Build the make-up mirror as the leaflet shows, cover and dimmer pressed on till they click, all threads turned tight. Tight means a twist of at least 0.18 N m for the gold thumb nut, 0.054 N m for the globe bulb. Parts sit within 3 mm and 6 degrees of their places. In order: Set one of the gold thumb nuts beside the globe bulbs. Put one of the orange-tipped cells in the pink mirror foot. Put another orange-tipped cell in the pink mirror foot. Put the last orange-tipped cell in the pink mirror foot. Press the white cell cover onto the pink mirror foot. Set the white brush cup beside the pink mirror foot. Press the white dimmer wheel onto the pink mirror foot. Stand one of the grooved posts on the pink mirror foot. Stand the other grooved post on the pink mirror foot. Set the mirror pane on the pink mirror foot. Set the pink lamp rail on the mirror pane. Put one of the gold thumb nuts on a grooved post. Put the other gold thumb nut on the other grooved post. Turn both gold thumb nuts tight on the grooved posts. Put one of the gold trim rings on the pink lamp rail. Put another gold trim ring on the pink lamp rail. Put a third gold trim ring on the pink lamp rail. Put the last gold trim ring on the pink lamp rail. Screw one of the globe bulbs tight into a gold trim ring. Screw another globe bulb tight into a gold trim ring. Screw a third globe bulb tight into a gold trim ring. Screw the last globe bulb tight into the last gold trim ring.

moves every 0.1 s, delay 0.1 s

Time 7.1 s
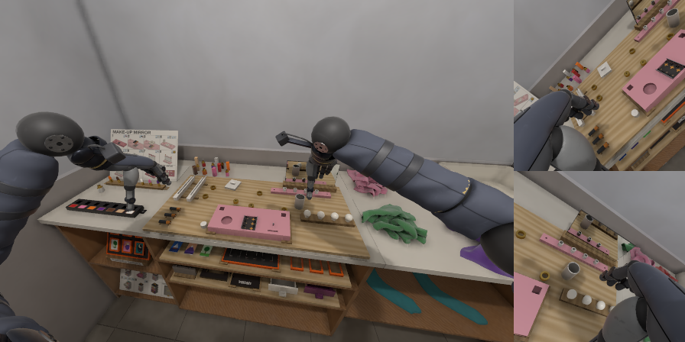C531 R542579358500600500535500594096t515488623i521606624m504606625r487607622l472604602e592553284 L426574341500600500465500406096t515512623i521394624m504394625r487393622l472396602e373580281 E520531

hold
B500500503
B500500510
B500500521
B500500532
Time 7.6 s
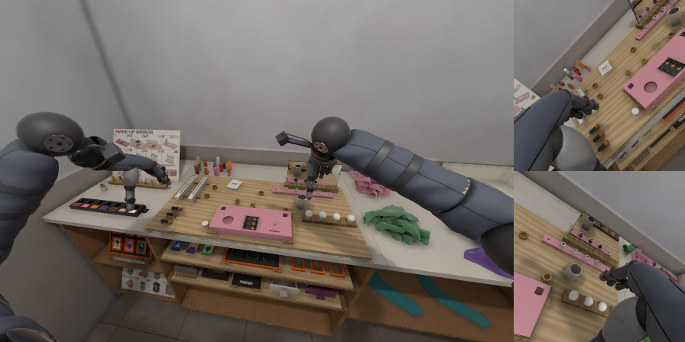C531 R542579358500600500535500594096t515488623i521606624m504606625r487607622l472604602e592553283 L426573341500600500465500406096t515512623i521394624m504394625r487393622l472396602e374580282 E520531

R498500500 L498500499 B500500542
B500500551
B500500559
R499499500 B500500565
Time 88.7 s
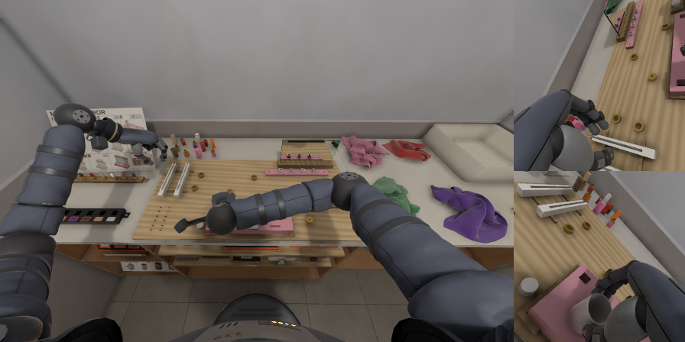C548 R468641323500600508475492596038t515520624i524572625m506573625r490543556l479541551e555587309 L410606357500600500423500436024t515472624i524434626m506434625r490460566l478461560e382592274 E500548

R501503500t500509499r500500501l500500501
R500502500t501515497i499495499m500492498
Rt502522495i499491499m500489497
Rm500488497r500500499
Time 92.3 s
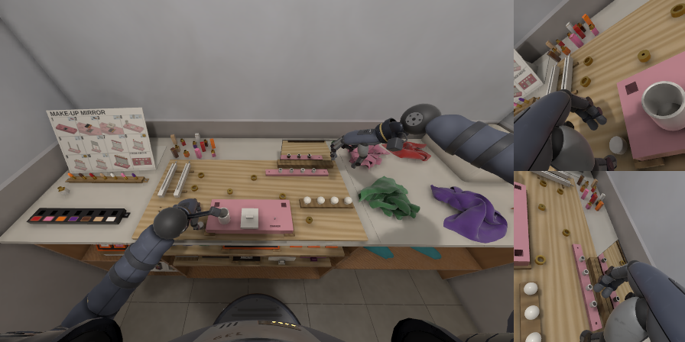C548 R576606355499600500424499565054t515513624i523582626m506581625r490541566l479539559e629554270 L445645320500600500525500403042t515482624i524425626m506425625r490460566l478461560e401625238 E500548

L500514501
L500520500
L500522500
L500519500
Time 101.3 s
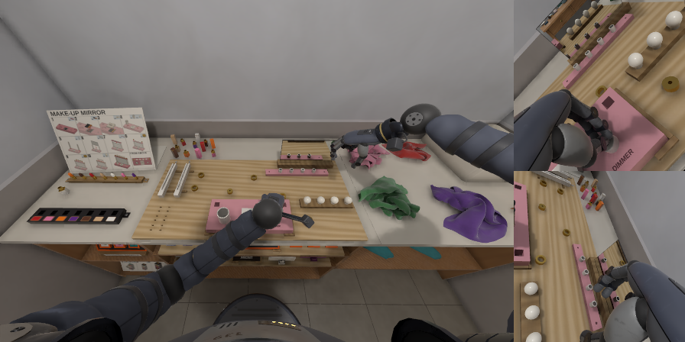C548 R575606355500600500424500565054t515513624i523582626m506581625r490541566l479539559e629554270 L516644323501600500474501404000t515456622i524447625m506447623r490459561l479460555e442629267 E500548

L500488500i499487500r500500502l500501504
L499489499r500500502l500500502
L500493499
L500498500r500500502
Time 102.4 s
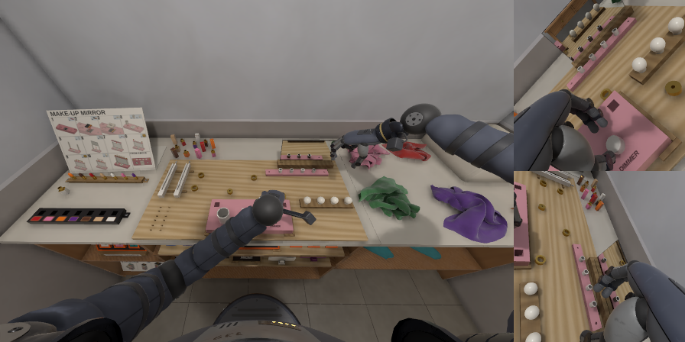C548 R575606355500600500424500565054t515513624i523582626m506581625r490541566l479539559e629554270 L516640323501600500474500404033t515477624i523430625m506430625r490460566l478461560e443628269 E500548

hold
Re500504501 Le503506504
hold
Re500507500 Le504507504
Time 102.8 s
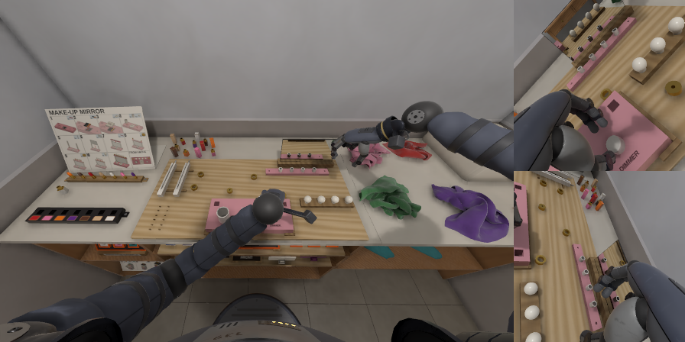C548 R575604355500600500424500565054t515513624i523582626m506581625r490541566l479539559e629553270 L516638323501600500474500404033t515477624i523430625m506430625r490460566l478461560e444627270 E500548

Re500508500 Le505507504
Re500509501 Le505509505
Re500507501 L500499500e504507505
Re499508501 Le505508505
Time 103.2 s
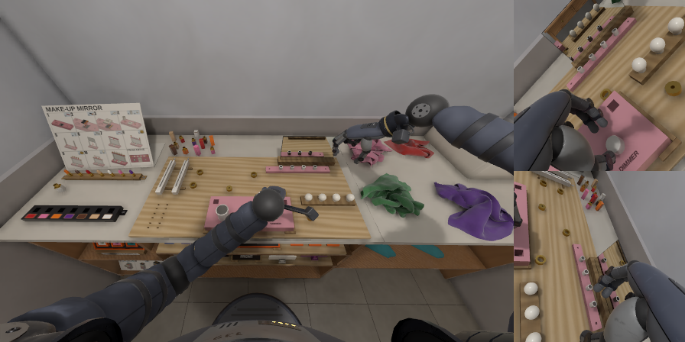C548 R575599355500600500424499565054t515513624i523582626m506581625r490541566l479539559e629552270 L516633323501600500474500404033t515477624i523430625m506430625r490460566l478461560e446627272 E500548

R500499500e499508501 Le505508506
Re499509501 Le505509506
Re499509501 Le506509506
Re499510501 Le506509506
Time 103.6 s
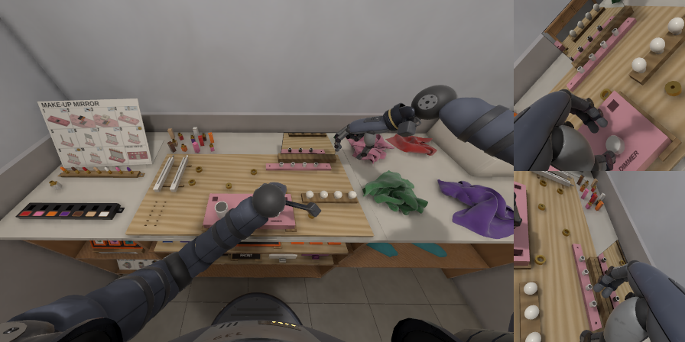C548 R576595355500600500424500565054t515513624i523582626m506581625r490541566l479539559e629550270 L516629323501600500474500404033t515477624i523430625m506430625r490460566l478461560e447625274 E500548

Re499510502 Le506509507
Re499510502 Le506509507
Re499510502 Le507509507
Re499510502 Le507509507
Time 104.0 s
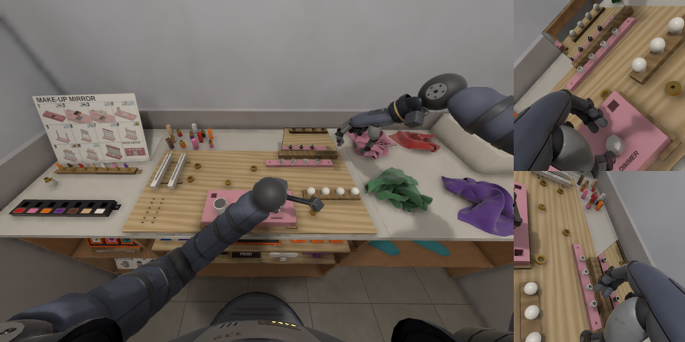C548 R576589355500600500424500565054t515513624i523582626m506581625r490541566l479539559e628549270 L516623323501600500474500404033t515477624i523430625m506430625r490460566l478461560e449624276 E500548

Re499510502 Le507509507
Re499510502 Le507508507
Re499509502 Le506508507
Re499509502 Le506507507
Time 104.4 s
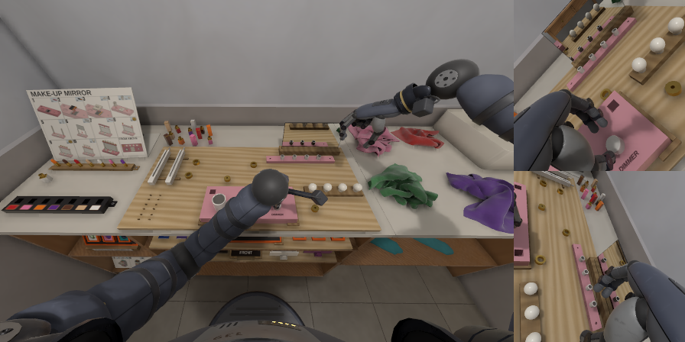C548 R576583355500600500424500565054t515513624i523582626m506581625r490541566l479539559e628547271 L516617323501600500474500403033t515477624i523430625m506430625r490460566l478461560e452621279 E500548

Re498509502 Le506507507
Re498508502 Le505506507
Re498508502 Le496500516
Re498508502 L501499500e481488531
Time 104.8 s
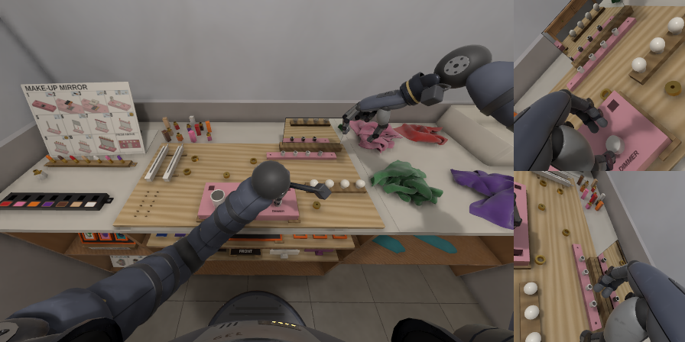C548 R576577355500600500424499565054t515513624i523582626m506581625r490541566l479539559e628545271 L516611323501600500474500404033t515477624i523430625m506430625r490460566l478461560e454619282 E500548

Re498507502 L499500500e474479537
Re498506502 Le482484527
Re499506502 Le490491517
Re499505502 Le494493513
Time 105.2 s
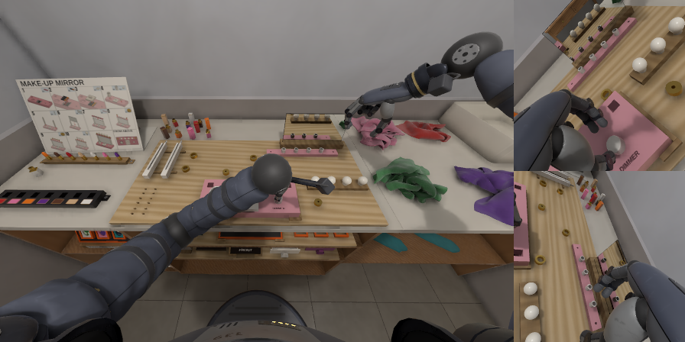C548 R576572355500600500424500565054t515513624i523582626m506581625r490541566l479539559e627544272 L516606323500600500474501403033t515477624i523430625m506430625r490460566l478461560e446608296 E500548

Le495494511
hold
Re499503501 Le497496506
L500500500
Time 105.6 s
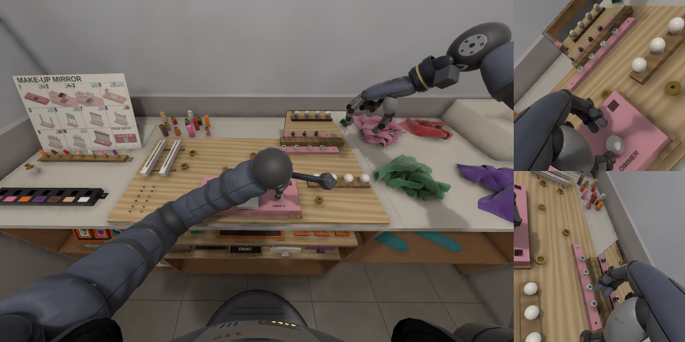C548 R576570355500600500424499565054t515513624i523582626m506581625r490541566l479539559e627543272 L516604323500600500474500403033t515477624i523430625m506430625r490460566l478461560e444604299 E500548

R500501500 L500501500
hold
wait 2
Lt500501501i500498501m500501500
Lt500509502i499488502m499510494
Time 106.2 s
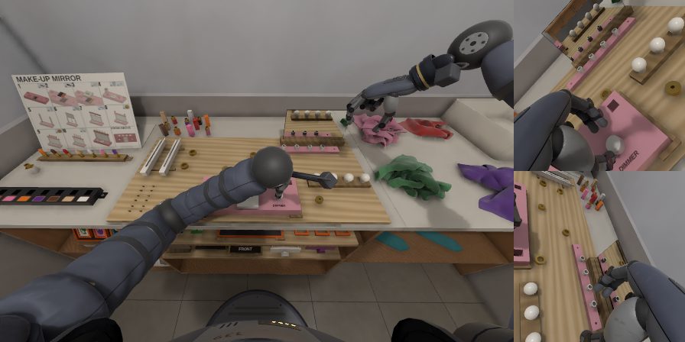C548 R575569355500600500424499565054t515513624i523582626m506581625r490541566l479539559e627543273 L516603323501600500474500404033t515477624i523430625m506430625r490460566l478461560e444602300 E500548

Lt499521502i495476502m499521477
Lt500529499i495471498m500524460
Lt500525497i493479496m501514461
Lm501505476
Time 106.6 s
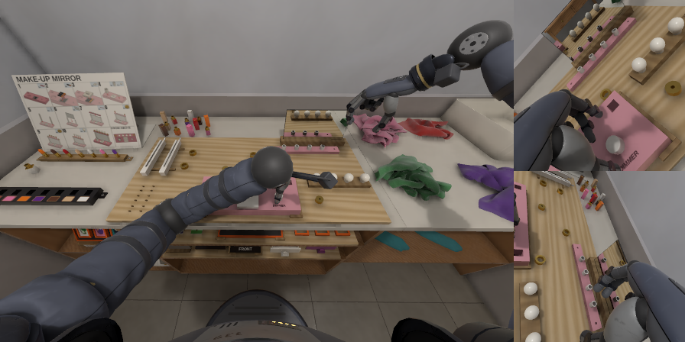C548 R575569355500600500424499565054t515513624i523582626m506581625r490541566l479539559e627543273 L516603323501600500474500404054t515497626i520404627m505452600r490460566l478461560e444602300 E500548

Lm501501490
Lm500500496
Li500502501
L495500503500498500500t500492501i500514501e495496504
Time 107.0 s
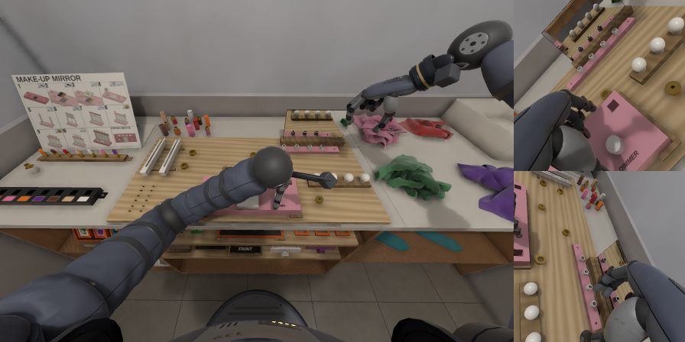C548 R576569355500600500424499565054t515513624i523582626m506581625r490541566l479539559e627543273 L516604323501600500474500404071t515512623i515395624m506457575r490460566l478461560e444602300 E500548

L487499507501494500500t500489501i500516501e487492507
L474499515502489500500t500486501i500513500e474486509
L460499524502483500500t500488500i500512500e462481509
L450499529502479500500t500488500i500513500e456478507
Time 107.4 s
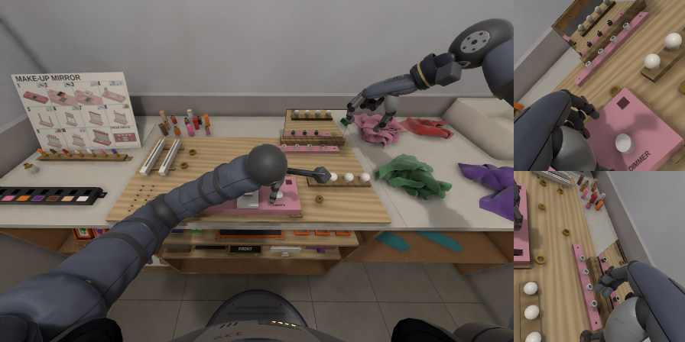C548 R575569355500600500424499565054t515513624i523582626m506581625r490541566l479539559e626543273 L510603327500600502482502402052t515500624i515411625m506456574r490460566l478461560e438599303 E500548

L446499531503477499500t500488500i500512500e457481502
L446499531504476499500t500489500i500505500e460485498
L446499532504476499500t500499500i500501500e465488495
L446499532503476499500t501485498i502518497m500500499r500500498l501500499e470492492
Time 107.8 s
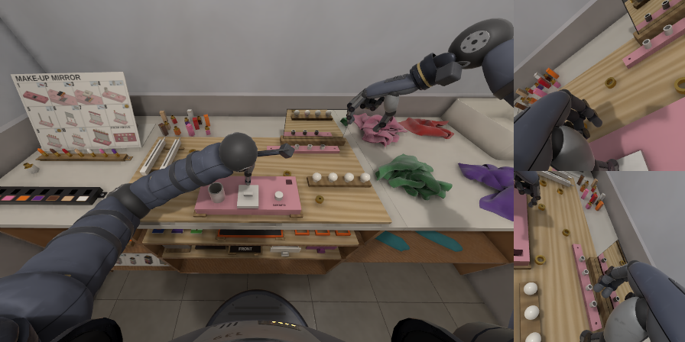C548 R576569355500600500424500565054t515513624i523582626m506581625r490541566l479539559e627543273 L488602340501600506515506401030t515486625i515425625m506456574r490460566l478461560e420591304 E500548

L446499532503476498500t500498500i500502500m501500500r499500500l501500500e474495491
L446500531503476498500t500497500m500500501e477497491
L446500531504476498500m500500501r500500501e480497491
L446500532504477498500
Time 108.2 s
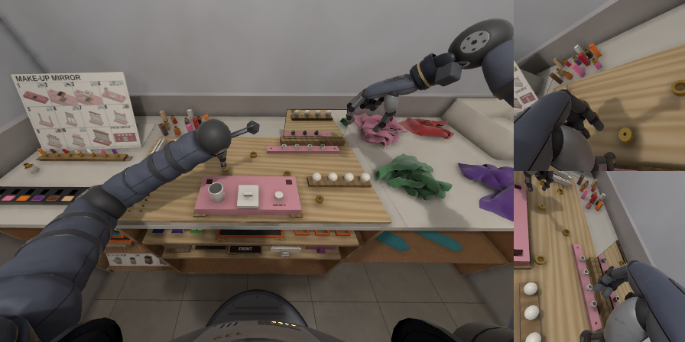C548 R576569355500600500424500565054t515513624i523582626m506581625r490541566l479539559e627543273 L465602354501599511549509413022t515480624i516429625m506456574r490460566l479461560e408588300 E500548

L446500532504477498500
L446500531503476497500
L446500531504476496500
L446500532504477496500e494492501
